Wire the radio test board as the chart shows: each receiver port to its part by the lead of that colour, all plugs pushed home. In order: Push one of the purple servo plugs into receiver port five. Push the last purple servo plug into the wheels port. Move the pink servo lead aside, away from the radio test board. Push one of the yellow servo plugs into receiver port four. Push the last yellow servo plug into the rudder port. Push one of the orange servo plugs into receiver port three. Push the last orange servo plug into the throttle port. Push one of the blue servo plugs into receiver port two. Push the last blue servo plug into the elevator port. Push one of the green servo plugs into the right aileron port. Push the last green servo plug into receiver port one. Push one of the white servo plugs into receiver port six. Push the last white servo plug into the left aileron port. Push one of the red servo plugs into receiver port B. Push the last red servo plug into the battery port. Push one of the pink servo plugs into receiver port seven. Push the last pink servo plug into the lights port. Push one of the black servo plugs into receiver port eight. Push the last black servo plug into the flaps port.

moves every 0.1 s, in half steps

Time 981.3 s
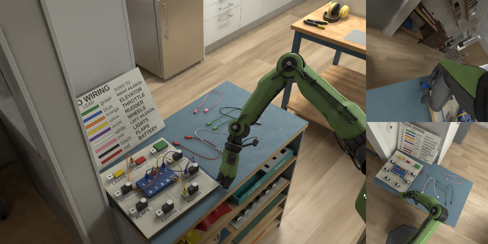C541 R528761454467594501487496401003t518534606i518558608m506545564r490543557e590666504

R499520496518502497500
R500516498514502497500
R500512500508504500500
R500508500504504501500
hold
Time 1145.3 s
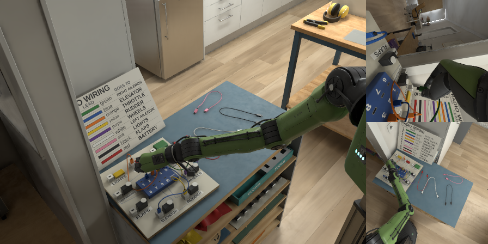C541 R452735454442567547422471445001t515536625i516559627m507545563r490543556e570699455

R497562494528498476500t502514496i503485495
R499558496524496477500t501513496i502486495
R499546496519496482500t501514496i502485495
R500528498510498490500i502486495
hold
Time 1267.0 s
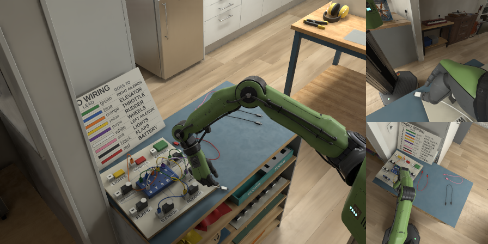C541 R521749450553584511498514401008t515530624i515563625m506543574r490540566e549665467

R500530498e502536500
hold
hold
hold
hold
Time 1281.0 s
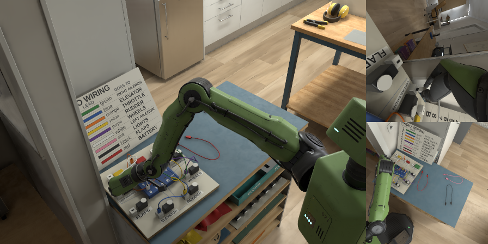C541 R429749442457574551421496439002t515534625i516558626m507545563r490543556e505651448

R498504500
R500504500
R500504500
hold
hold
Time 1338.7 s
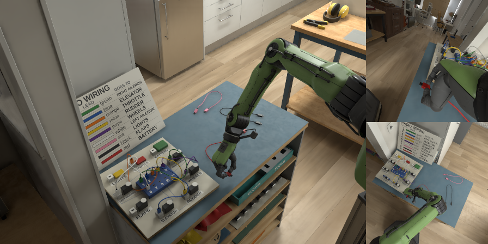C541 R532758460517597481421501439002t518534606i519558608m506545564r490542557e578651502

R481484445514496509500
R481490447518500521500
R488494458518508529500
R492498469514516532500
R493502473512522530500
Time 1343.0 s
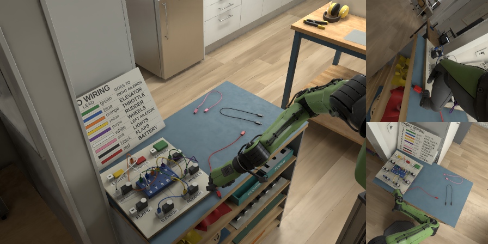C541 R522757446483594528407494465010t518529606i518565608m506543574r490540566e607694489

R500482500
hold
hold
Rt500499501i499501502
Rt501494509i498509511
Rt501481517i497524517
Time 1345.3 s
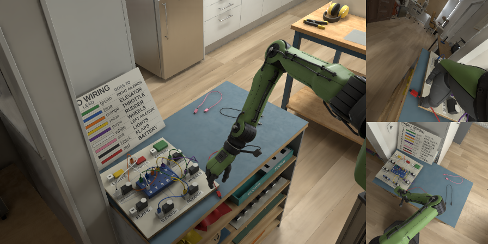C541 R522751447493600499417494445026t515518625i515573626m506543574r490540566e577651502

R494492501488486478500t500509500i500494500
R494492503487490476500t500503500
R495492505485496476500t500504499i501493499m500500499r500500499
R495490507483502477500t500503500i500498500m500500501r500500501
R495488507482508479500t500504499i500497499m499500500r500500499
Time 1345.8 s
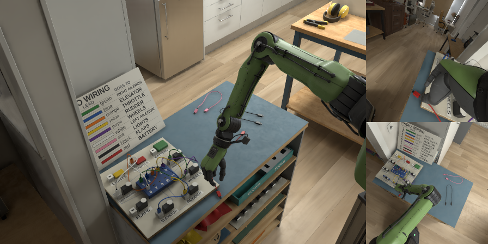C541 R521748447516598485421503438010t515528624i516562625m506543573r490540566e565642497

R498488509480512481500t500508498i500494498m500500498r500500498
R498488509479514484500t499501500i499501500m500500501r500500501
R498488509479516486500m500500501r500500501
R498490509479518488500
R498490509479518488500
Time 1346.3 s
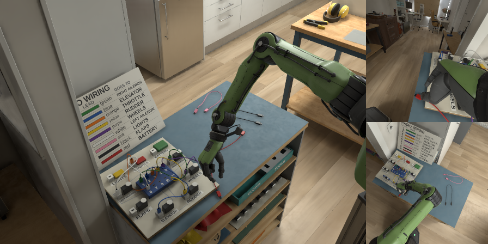C541 R521745449526591467415505447008t515530624i515562625m506543574r490540566e567643498

R498488509477516488500i500501500
R498486511478514490500
R498480513478508492500
R496476513480502492500
R498482509487500494500
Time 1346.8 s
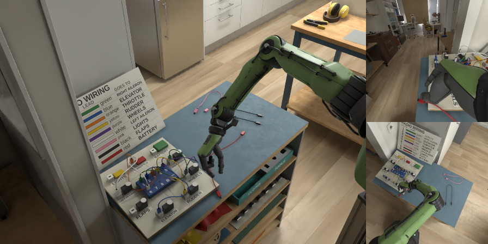C541 R521740451529579446410503456009t515530624i515563625m506544574r490540566e572648500

hold
hold
hold
R502504500
R500516500e502516500
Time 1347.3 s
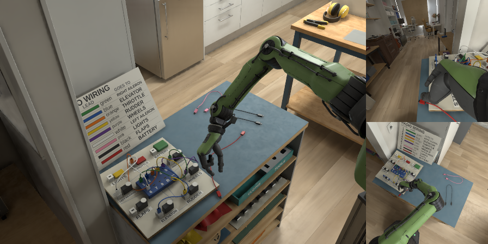C541 R520739451530577444410503456009t515530624i515563625m506544574r490540566e573648500

R500534500e502534500
R498550500e502548500
R498554500e502550502
R498552498e502548502
R500542498e498546500
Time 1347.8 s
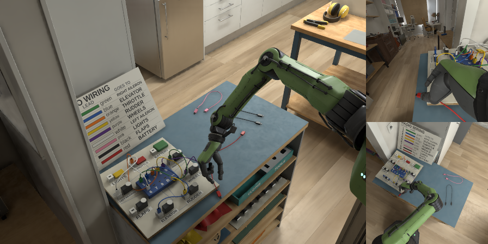C541 R521750452530577444410503456009t515530624i515563625m506544574r490540566e573659501

R500526498e498530498
hold
R500500500
hold
hold
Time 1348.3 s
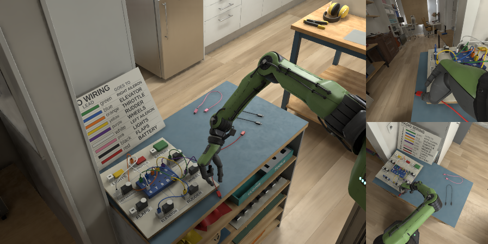C541 R520754451530577444410503456009t515530624i515563625m506544574r490540566e573663500

hold
R504508489505498503500
R508518480511498506500
R510522476514500508500
R508524480514504509500
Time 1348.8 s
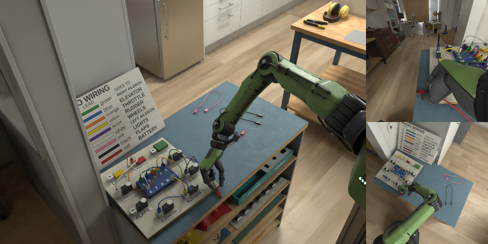C541 R522757448527582450410502456009t515530624i515563625m506544574r490540566e573663500

R508522486512506508500
R507520493509508506500
R503516495507508507500
R502512498507506507500
R502506498
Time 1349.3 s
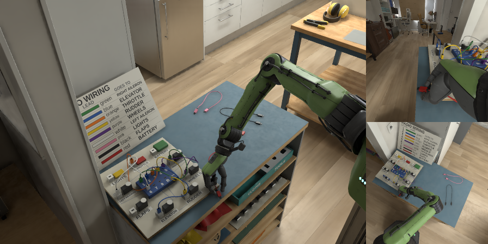C541 R522762447519587455408500461009t515530624i515563625m506544574r490540566e576665501

hold
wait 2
Rt500505500i500496500
hold
Rt500505500i500496500
Rt500505500i500496500
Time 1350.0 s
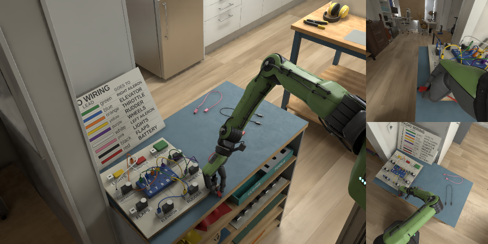C541 R523762447519588456408500461004t515533624i516560625m506543574r490540566e576665501

Rt500502499i500498499
Rt501506498i501494498m500500498r500500498
Rt502510496i502490496m500500497r500500497
Rm500500497r500500497
Rt501510497m500500497r500500497
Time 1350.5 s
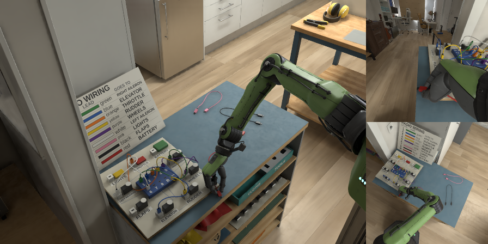C541 R523762447519588456408500461001t515535624i516559625m506544572r490540564e576665501

Rm500500497r500500497
R500498500498500498500m500500497r500500497
R500494500497496496500i501491497m500500497r500500497
R498486500495494495500
R496480501490490492500m500500497r500501497
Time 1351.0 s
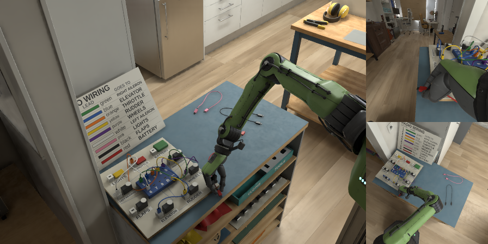C541 R523761447521587455408501460001t515535624i516558625m506544568r490540559e575664501

R498476500488490490500
R498472500486488491500m500500497
R498474500489490494500m500500497r500501499
hold
R500496500498498498500
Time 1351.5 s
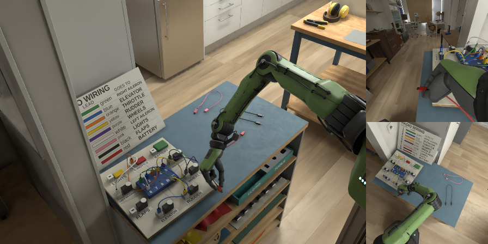C541 R522755447531580449412503452001t515535624i516558625m506544563r490542556e571661500

hold
hold
R494476499493490497500
R488448500487478494500
R482432501485470497500
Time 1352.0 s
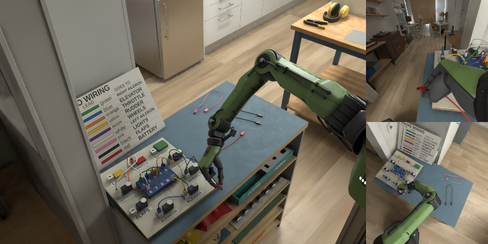C541 R521750447536577447416502446001t515535624i516558625m506544563r490542556e569659499

R484428501486468501500
R486426501485466507500
R486426503486466511500
R486428501489468514500
R484430501489470516500
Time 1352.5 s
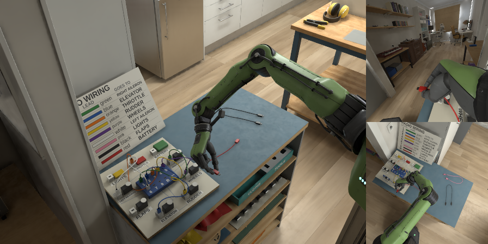C541 R517731448546574451436489424001t515535624i516558625m506544563r490542556e562652495

R476434501492472522500
R470442502495478527500
R463458497498486531500
R458474494503492534500
R454492484507500535500
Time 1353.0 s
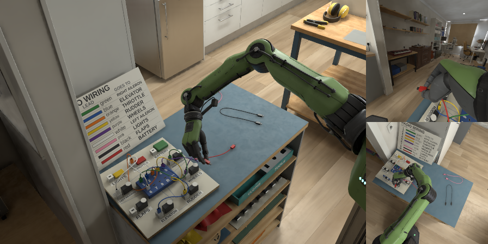C541 R510719448536582455453475415001t515535624i516558625m506544563r490542556e560646493

R453506477511506535500
R454516472514510532500
R456522472516514530500
R458524473516516530500
R459522475518518529500
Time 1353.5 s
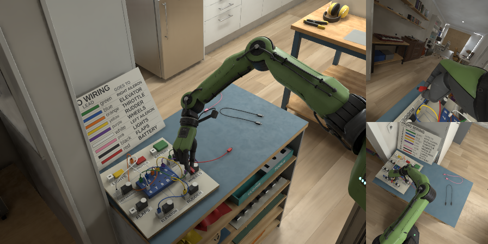C541 R497722442509593465455472415001t515535624i516558625m506544563r490542556e559644493

R461520479520518529500
R466518480519518527500
R470516483519518527500
R473514487519520525500
R478510492521520524500
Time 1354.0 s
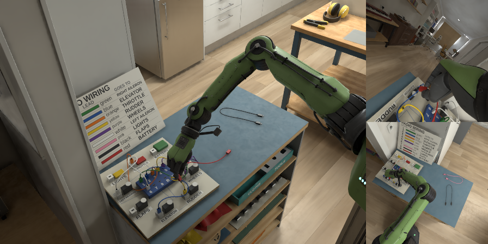C541 R486728438479597484447475419001t515535624i516558625m506544563r490542556e559644492

R481506496523520524500
R485502499523520522500
R490500502523520522500
R493494505523520522500
R498490511524522520500
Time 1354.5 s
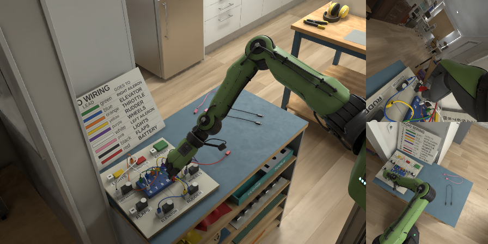C541 R482728439460591509437480425001t515535624i516558625m506544563r490542556e559643492

R503488514524522520500
R507486517526520519500
R510484520526520517500
R513480524528520517500
R513478526527520515500
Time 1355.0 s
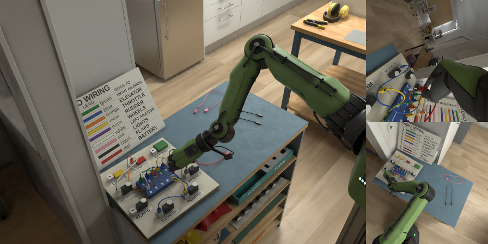C541 R484724445450579537427485433001t515535624i516558625m506544563r490542556e558642491

R512478530529518515500
R503486536533514510500
R487496539532510506500
R464518535518502499500
R449538530504496489500
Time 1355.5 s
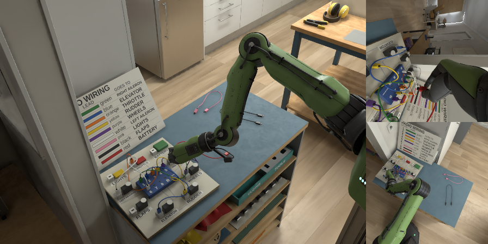C541 R482721455450563559421495438001t515535624i516558625m506544563r490542556e551636485

R452542524493494483500
R465532517487492484500
R482518510490494490500
R494506503495498495500
hold
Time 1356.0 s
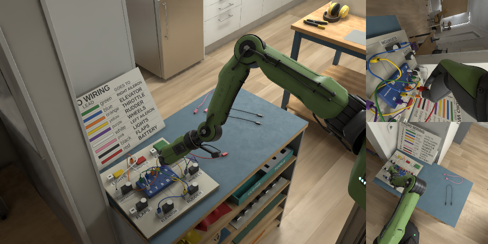C541 R474728458454572552424499435001t515535624i516558625m506544563r490542556e548635481

R500498498
hold
hold
hold
R500498500
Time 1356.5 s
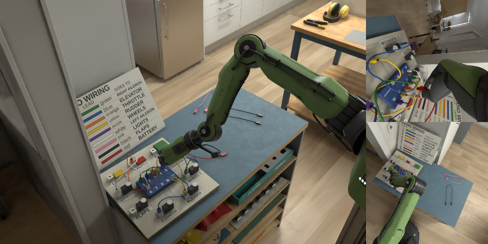C541 R474728458454572552424498435001t515535624i516558625m506544563r490542556e548636481

hold
hold
hold
R500504500
R500516500e500516500
R500532500e500534502
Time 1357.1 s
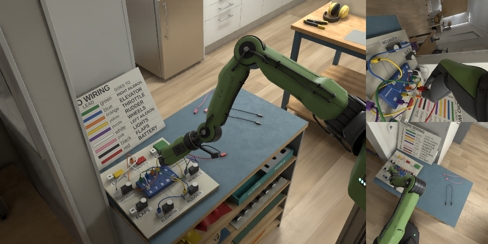C541 R474730458454572552424499435001t515535624i516558625m506544563r490542556e548636481

R500550500e495544495
R500558500e489544488
R500556498e492544489
R500550498e497546494
R500546500e500546502
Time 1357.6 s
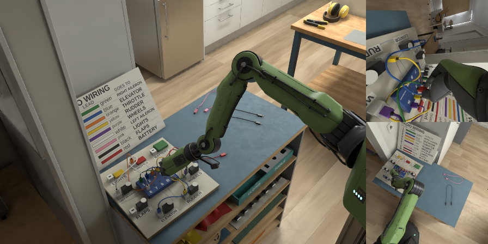C541 R474744458455572552424500435001t515535624i516558625m506544563r490542556e547648480

R502536500e511550512
R502522500e511534512
R500506500
hold
hold
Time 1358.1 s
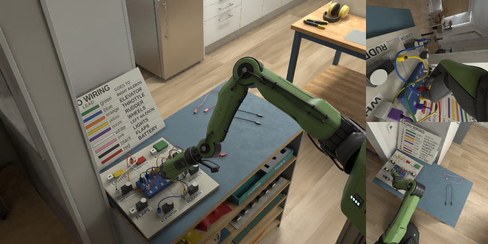C541 R474748458454572552424498435001t515535624i516558625m506544563r490542556e548655481

hold
R500502500
R500504500
R498504500
hold
R498504500500500498500
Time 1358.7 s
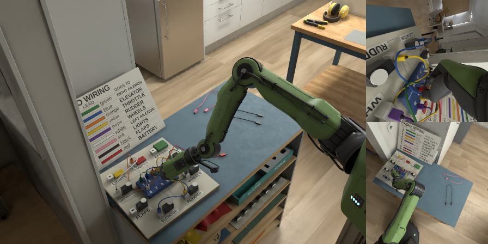C541 R474748459455572552424499435001t515535624i516558625m506544563r490542556e548655481

hold
R498504500
R498504500502500500500
R498504500
R498502500
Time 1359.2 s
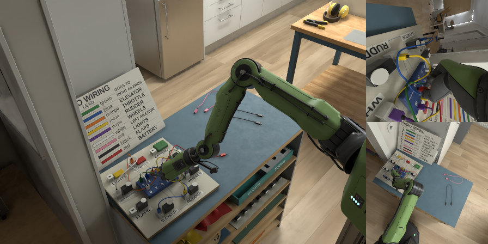C541 R473749459456573553424500435001t515535624i516558625m506544563r490542556e546654479

R498502500500500500500
R498504500500500498500
hold
R500504498
hold
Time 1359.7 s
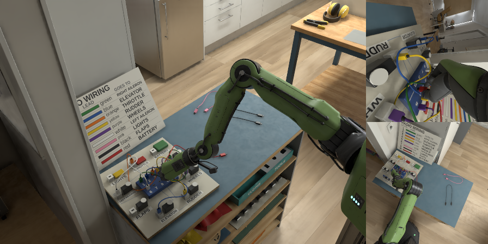C541 R473750459456573553424501435001t514535624i516558625m506544563r490542556e545654478

R500502500
hold
hold
R500506502t503517494i503483494m500501501
R501508504502502498500t504527489i505474488
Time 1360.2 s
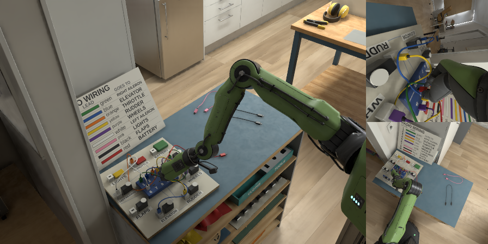C541 R473750459456573553424501435001t514535624i516558625m506544563r490542556e545654477

R503512504t505529487i506472486m500501500r500501500
R503514504
R503516504i506471486
R503516504501500496500
R505518503
